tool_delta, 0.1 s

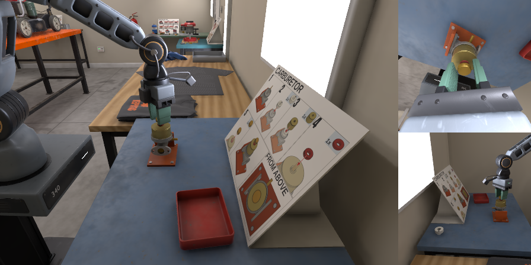R -115 291 622, 1 100 0, 61 -1 -79, 34. Camera 427, 0 48 88, 100 0 0

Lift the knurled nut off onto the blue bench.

R500500500500500518500
